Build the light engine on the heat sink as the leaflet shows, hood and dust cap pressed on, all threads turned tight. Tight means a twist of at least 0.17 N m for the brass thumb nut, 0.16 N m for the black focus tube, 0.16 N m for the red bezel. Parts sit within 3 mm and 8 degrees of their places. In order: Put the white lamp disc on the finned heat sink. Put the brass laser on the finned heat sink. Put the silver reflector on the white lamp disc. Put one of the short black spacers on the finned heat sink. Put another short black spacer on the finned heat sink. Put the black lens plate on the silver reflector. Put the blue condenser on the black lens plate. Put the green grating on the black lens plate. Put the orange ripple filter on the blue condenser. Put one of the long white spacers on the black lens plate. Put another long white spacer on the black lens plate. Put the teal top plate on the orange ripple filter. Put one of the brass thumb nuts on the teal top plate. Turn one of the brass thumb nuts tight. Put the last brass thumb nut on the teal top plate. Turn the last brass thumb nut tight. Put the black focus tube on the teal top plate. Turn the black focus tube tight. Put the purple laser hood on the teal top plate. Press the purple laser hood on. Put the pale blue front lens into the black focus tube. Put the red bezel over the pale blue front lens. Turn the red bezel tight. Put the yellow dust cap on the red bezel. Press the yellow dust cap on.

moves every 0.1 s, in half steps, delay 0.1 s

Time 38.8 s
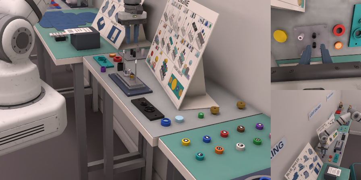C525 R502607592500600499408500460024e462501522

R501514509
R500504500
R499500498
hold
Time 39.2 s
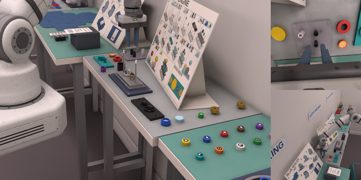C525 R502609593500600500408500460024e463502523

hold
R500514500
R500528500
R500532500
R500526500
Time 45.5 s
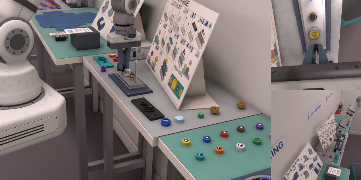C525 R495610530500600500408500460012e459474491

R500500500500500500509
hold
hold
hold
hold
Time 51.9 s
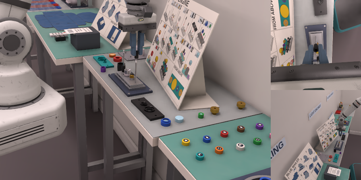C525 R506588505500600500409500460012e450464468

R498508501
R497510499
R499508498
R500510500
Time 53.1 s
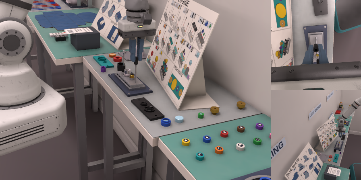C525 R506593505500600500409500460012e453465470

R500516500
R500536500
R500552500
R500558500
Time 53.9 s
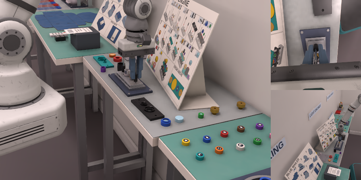C525 R506609505500600500409500460012e464471478

hold
hold
R500500500500500500509
hold
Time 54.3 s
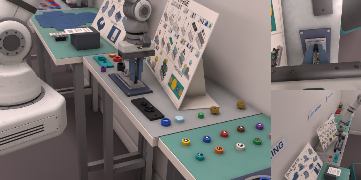C525 R506610505500600500409500460012e465472478

hold
hold
hold
hold
R502488496
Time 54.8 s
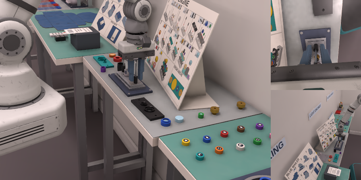C525 R506610505500600500409500460021e465472478

R507476488
R514476467
R520484443500498500536
R521498421
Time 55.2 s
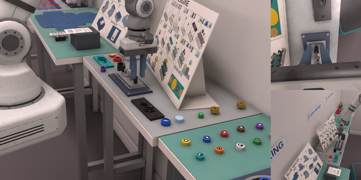C525 R509606498500600500409500459024e463469473

R522506408500498500500
R523512402500498500500
R520518405500496500500
R516524424
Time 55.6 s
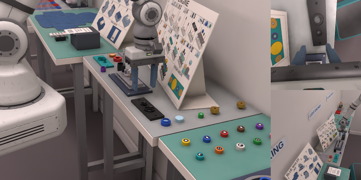C525 R513608478500600501410500457057e467469464

R510526447
R505520472
R502512492
R500506500
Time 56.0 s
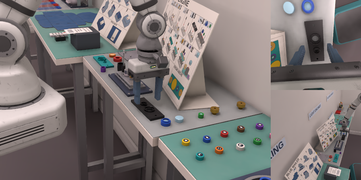C525 R515612470500600501410500457057e472471461

hold
hold
hold
R500512500
R500526500499498498500
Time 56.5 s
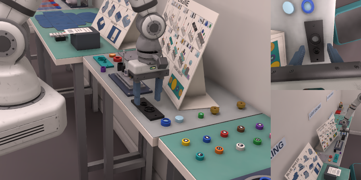C525 R515613470500600500410500457057e473472461

R500528500
R500522500500500500500
R500512500
hold
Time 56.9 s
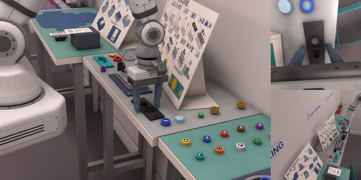C525 R515619470500600500410500456057e477475462

R500500500
R500500500500500500482
hold
hold
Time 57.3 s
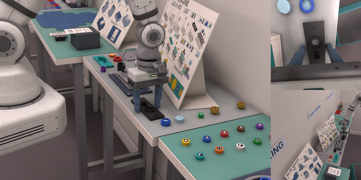C525 R515619470500600500410500456048e477475462

hold
hold
hold
hold
R500500500500500500490
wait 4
R498482501500506500500
R497466507500516500500
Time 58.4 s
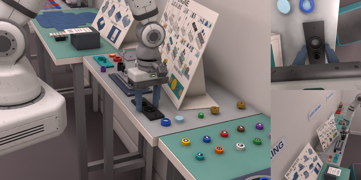C525 R515619470500600500410500457045e476474462

R494454516500534500500
R491452523500556500500
R488454529500570500500
R486456533501578502500
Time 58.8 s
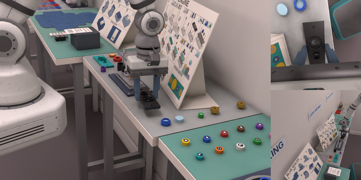C525 R514609474500600500401500487045e466469463

R489458534501582502500
R489462534500582500500
R487462535500582500500
R487462535500584500500
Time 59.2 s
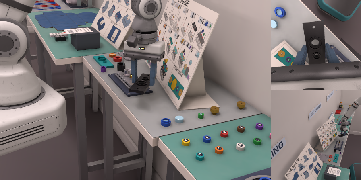C525 R511600482500600499411500546045e458465463

R487462535503584501500
R489464537503582501500
R489464537500582500500
R488468539500582500500
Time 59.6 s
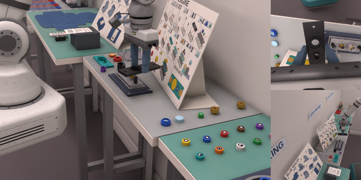C525 R508592490500600500455500589045e451463464

R486474543501582502500
R485480546501582502500
R486486548500584500500
R487490549500584500500
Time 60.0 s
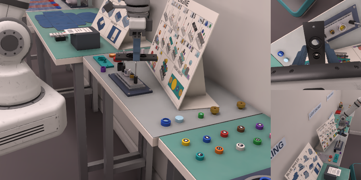C525 R505586499500600500515501599045e448463466

R487492552502582499500
R486496551502582499500
R486500548501580502500
R488506547501574502500
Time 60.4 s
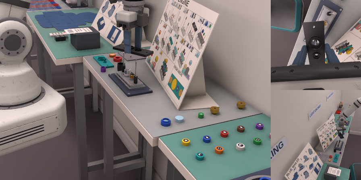C525 R503585511500600500570500572045e448463470

R491516537500556500500
R494522523500538500500
R497518509502520499500
R499512503
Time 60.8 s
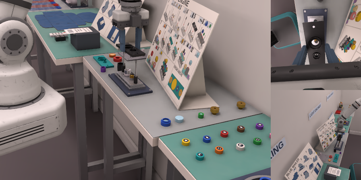C525 R501589518499600499591501541045e450465474

R499504498500500500500
R500500500
hold
hold
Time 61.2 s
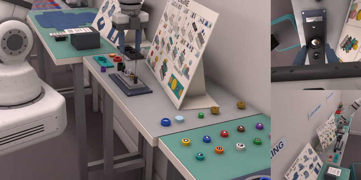C525 R501590518500600500592500540045e451465474

hold
R500504500
R500508500
R500510500
R500510500
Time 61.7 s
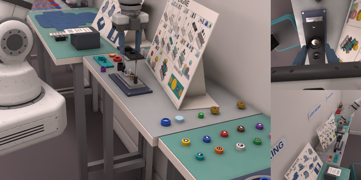C525 R501591518500600500592500540045e451466475

R500510500
R499510498
R499510498
R500510500
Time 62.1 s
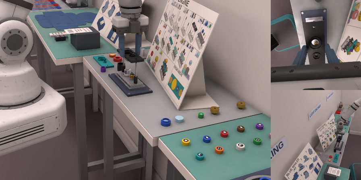C525 R501593518500600500591500540045e453466476

R500510500
hold
hold
R500510500
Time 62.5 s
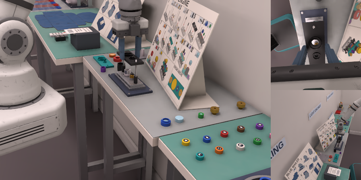C525 R501595518500600500591500540045e453467477

R500524500
R500536500
R500540500
R500536500
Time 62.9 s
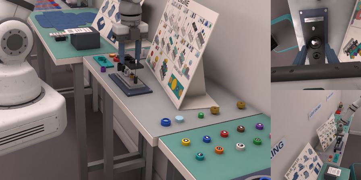C525 R501601518500600500592500540045e458469480

R500526500
R500514500
R500506500
hold
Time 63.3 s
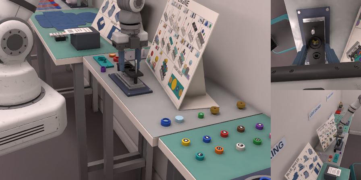C525 R501606518500600500592500540045e460471483

hold
R500500500500500500510
R500500500500500500509
hold
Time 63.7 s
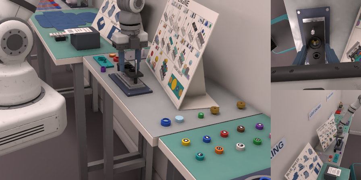C525 R501606518500600500591500540051e460471483

hold
hold
hold
R501484494500502500500
R506470484500506500500
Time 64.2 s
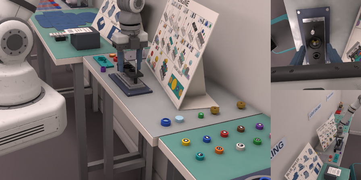C525 R501605517500600500592500540054e459470482

R516468460500512500500
R529478435500520500485
R535488416500526500500
R537498405500530500500
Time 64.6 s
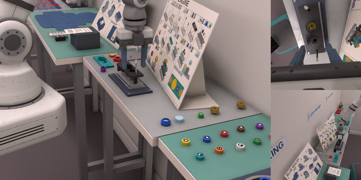C525 R506600504500600500596500527051e458467473

R540506401500534500500
R538510399499534498500
R538512399497534499500
R538512399498534501500
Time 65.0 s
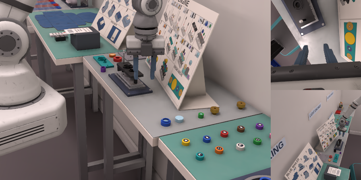C525 R514602483500600500600500502039e462467464

R540516401500534500500
R540516401499534498500
R541518403497532499500
R538524409497530499500
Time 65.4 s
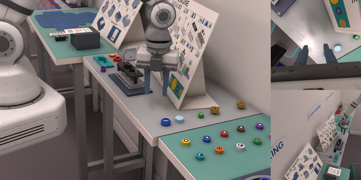C525 R523605461499600501597501477039e470470455

R530530429499524498500
R520532451499516498500
R510524476499508498500
R504514492
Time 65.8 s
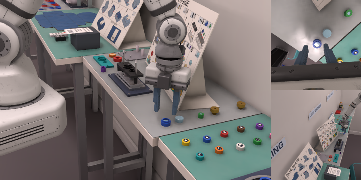C525 R527611450500600500593500464039e477474450

R500506500
hold
hold
hold
R500512500
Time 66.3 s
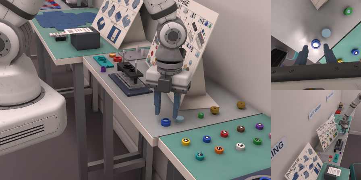C525 R527612450500600500593500464039e477474450

R500526500
R500528500
R500522500
hold
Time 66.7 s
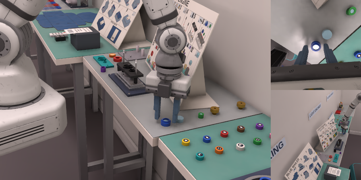C525 R527617450500600500593500464039e481477450

R500504500
hold
R500500500500500500486
hold
hold
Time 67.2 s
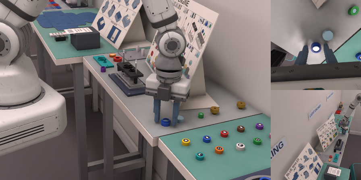C525 R527618450500600500593500464039e482477450

hold
R500500500500500500496
hold
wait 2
R497480507500498500500
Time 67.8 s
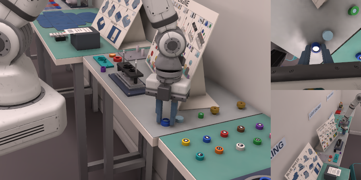C525 R527618450500600500593500464027e482477450

R492462517500494500500
R480450542500488500500
R471446565501480502500
R465444581501474502500
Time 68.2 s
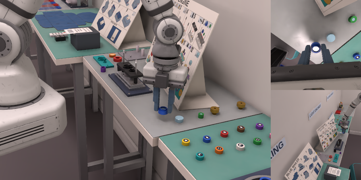C525 R524608458500600500596500473027e472471454

R463446585500474500500
R463450588500474500500
R461452589501472502500
R462454591501470502500
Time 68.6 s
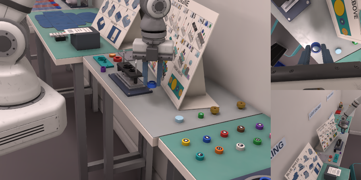C525 R516597477500600500600500493027e459465461

R462456591501472502500
R463458592501472502500
R463464592501470502500
R462480593501470502500
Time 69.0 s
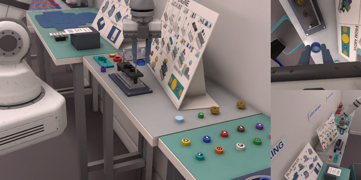C525 R508588497500600499599500515027e450463465

R464500594501472502500
R468528589501472502500
R473550578501474502500
R480560557500480500500
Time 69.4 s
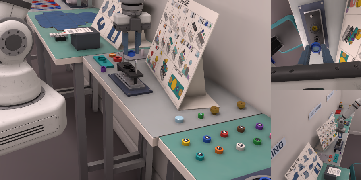C525 R501593516499600499594501535027e452466475

R489554537502488499500
R495536518503494501500
R499518506
hold
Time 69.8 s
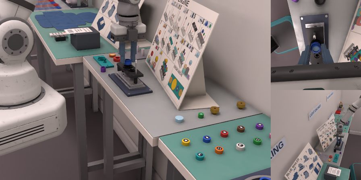C525 R499601521499600500592501540027e456469481

hold
hold
R502502499
R502506499
R500508500
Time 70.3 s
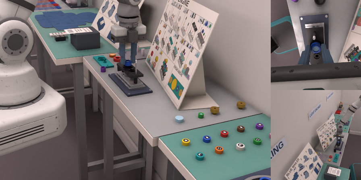C525 R499602521499600500592501540027e457470482

R500510500
R499510498
R499508498
R500506500
